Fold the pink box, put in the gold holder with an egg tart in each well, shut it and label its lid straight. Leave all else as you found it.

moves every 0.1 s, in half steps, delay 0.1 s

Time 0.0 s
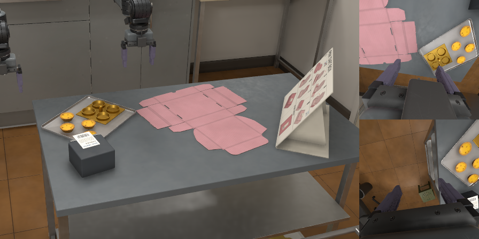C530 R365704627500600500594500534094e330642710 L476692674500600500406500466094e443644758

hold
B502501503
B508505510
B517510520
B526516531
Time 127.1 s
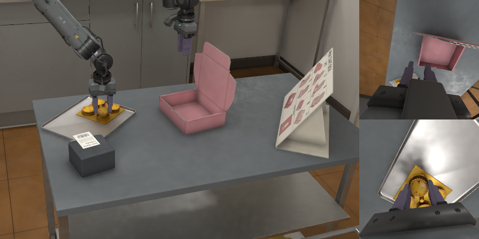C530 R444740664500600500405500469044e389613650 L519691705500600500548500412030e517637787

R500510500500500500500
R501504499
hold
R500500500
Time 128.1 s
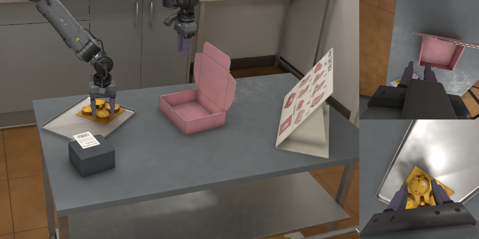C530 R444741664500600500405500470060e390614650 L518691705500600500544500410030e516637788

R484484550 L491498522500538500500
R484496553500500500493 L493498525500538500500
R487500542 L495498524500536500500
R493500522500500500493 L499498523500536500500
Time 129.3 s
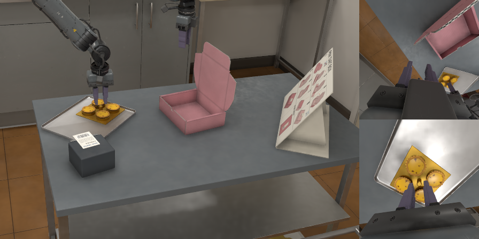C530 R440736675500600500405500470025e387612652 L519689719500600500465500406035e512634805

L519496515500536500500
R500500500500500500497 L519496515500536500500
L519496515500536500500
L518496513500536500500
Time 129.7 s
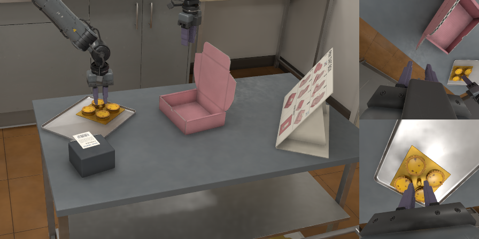C530 R440736675500600500405500470025e387612652 L523688722500600500439500420035e508634808

L518496513500536500500
L518496513499536499500
L516496515499534499500
L511498509501522499500
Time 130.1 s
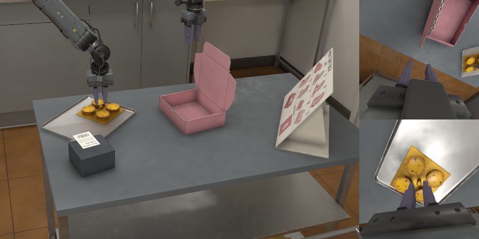C530 R440736675500600500405500470022e387612652 L528687725500600500418500443035e504633810

hold
L501500501500500500500
hold
hold
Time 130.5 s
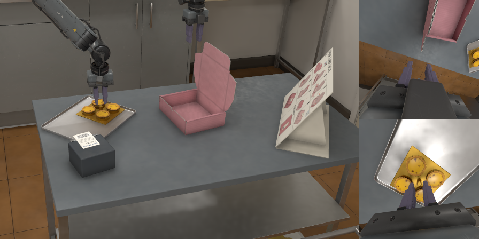C530 R440736675500600500405500470022e387612652 L529686727500600500412500452035e503633811

hold
hold
L500498497
hold
hold
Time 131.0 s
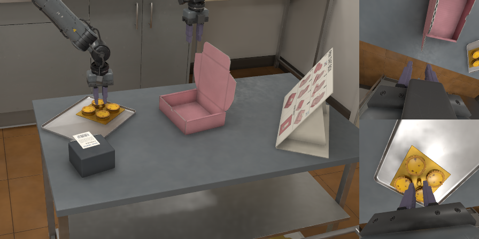C530 R440736675500600500405500470022e387612652 L529686727500600500413500451035e503633811

hold
R500504500
R500510500
R500516500
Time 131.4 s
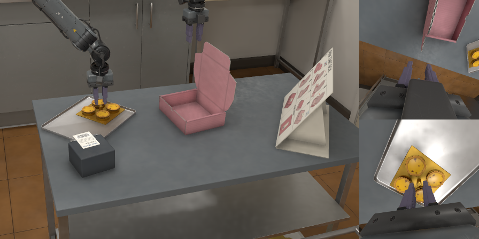C530 R440737675500600500405500470022e387612652 L529686727500600500413500451035e503633811

R500522500
R500520500
R503514500
R500506500
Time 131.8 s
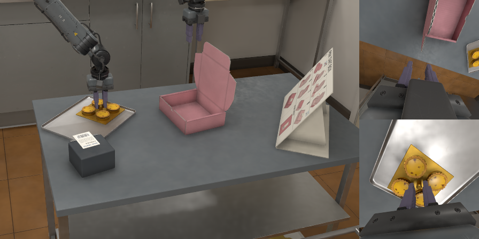C530 R440741675500600500405500470022e389614654 L529686727500600500413500451035e503633811

hold
R499500499500500500493
hold
R500500500
hold
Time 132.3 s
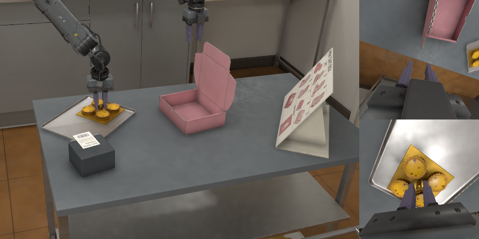C530 R440741675500600500405500470017e389614654 L529686727500600500413500451035e503633811

R500500500500500500494
R500500500
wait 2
R500496500500500500495e497496506
R500486500500500500504e493492504
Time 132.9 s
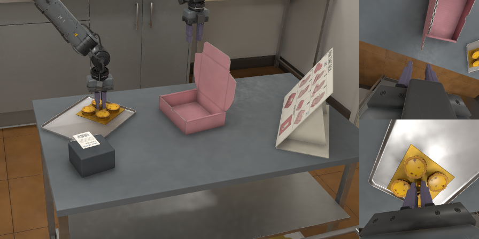C530 R440741675500600500405500470013e389614654 L529686727500600500413500451035e503633811

R506462500
R517440501500502500500
R538436500500508500500
R558444501500514500500
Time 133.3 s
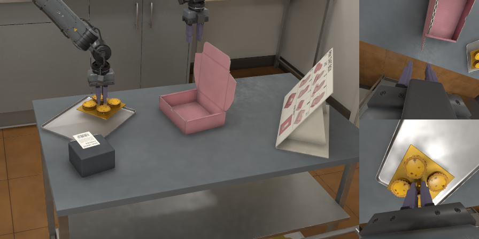C530 R442733675500600500404500470013e386611652 L529686727500600500413500451035e503632811

R574456500500516500500
R581468502500516500500
R586478502500516500500e530538538
R586486502500516500500
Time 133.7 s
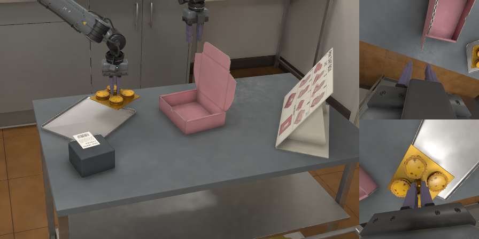C530 R457723676500600500402500481013e388613655 L529686726500600500413500451035e503632811

R586492502500516500500
R586498499500516500500
R588500501500516500500
R588498504500516500500
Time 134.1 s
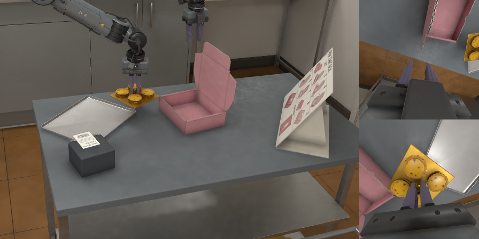C530 R476722676500600500400500494013e398623663 L529686727500600500413500451035e503632811

R588498504500516500500
R588500501500516500500
R588500501500516500500
R588498501499516499500
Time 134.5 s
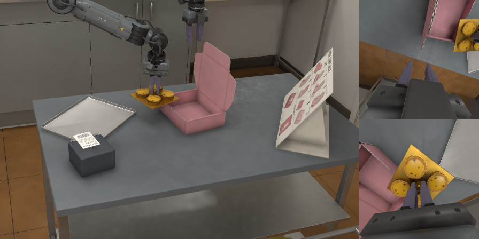C530 R495722677500600500400500506013e412631669 L529686727500600500413500451035e503632811

R586498502499516499500
R585498501500516500500
R586500502501516499500
R583504502501516499500
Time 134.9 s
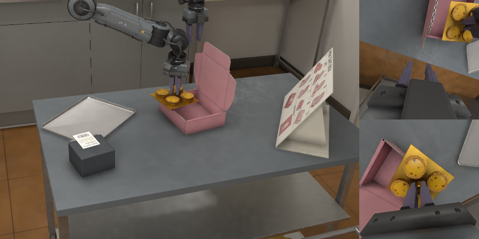C530 R514722677500600500402500518013e429636671 L529686727500600500413500451035e503632811

R566514501500512500500
R547520501500508500500e555502509
R523516501e529502508
R507506502e508502503
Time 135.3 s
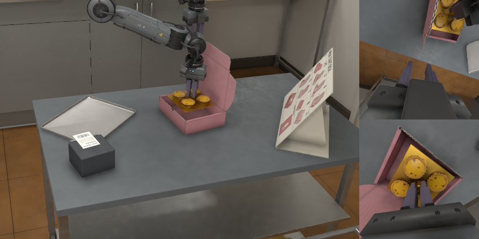C530 R529724677500600500404500528013e444638674 L529686727500600500413500451035e503632811

hold
hold
R500520500
R500542500
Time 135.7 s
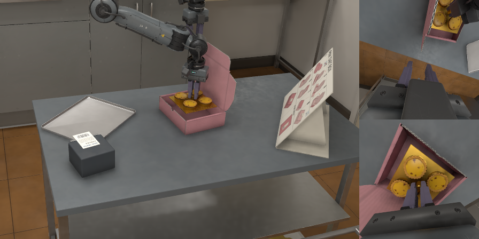C530 R530725677500600500404500528013e446638674 L529686727500600500413500451035e503633811

R500550500
R500550500
R499544499
R500534500
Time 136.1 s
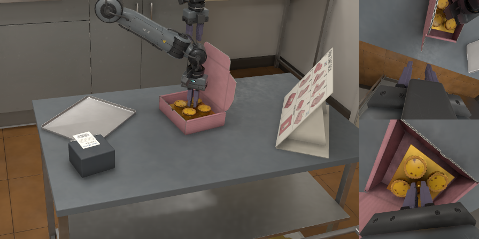C530 R530736677500600500404500528013e451638674 L529686727500600500413500451035e503633811

R500522500
R500514500500500500510
hold
hold
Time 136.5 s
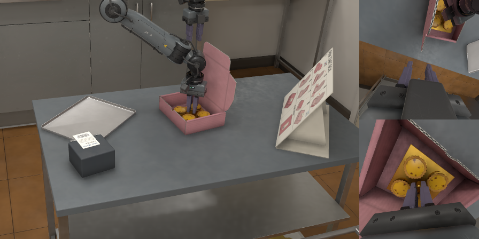C530 R530741677500600500404500528013e454637674 L529686727500600500413500451035e503633811

hold
hold
hold
hold
hold
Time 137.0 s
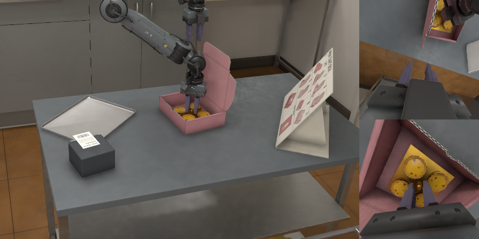C530 R530741677500600500404500528023e454637674 L529686727500600500413500451035e503633811

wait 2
R501470499
R503436497500498500512
R506416489500486500500
R511410476500474500500
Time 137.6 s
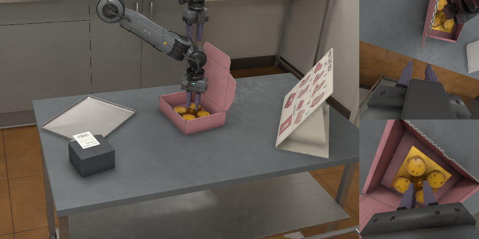C530 R531735677500600500404500527023e450638674 L529686727500600500413500451035e503633811

R517412463500468500500
R523416454499466501500
R526416452499464501500
R528418450500464500500
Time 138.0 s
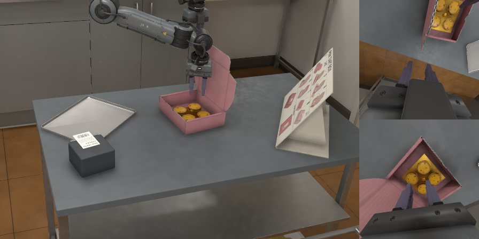C530 R534715670500600500400500505035e446638670 L529686727500600500413500451035e503633811

R530420450501464501500
R535424452501464501500 L502500496
R550430460500464500500 L511504476
R565440467500464500500 L518508454
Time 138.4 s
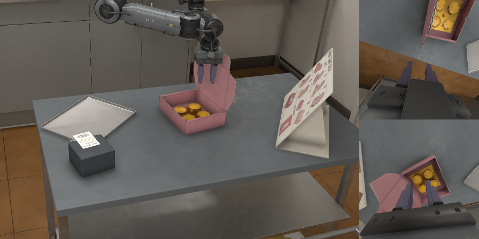C530 R541698659500600500403500478035e453637673 L529686726500600500413500451035e503633811

R578458488500466500500 L521508446
R583476511500472500500 L516506453
R570492523500484500500 L508504476
R551500523 L502500493
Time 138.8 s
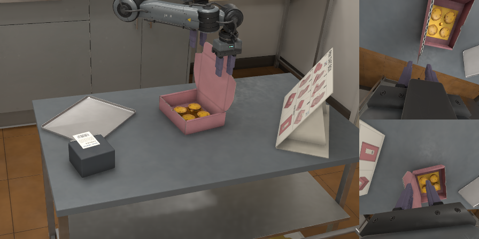C530 R557688656500600500411500454035e470634671 L533688716500600500413500451035e505636800

R526504517
L500500500
hold
hold
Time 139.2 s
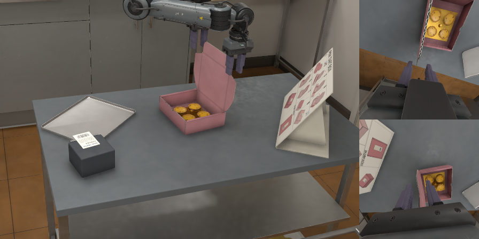C530 R564688659500600500412500452035e476632670 L533688715500600500413500451035e505636799

R504514502 L503516503
R507530502 L505532506
R504540502497500500500 L501542504
R500544500 L501544501500502500500
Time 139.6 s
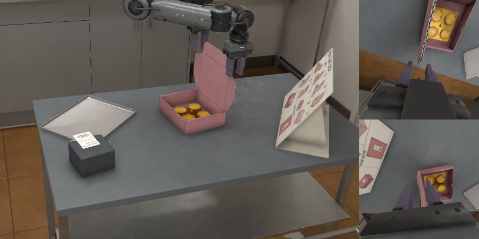C530 R565691659500600500412500452035e477631668 L534691716500600500413500451035e503636799

R500534500e497500494 L499534501
R500518500 L500518500500500500500
R500508503
L501502499
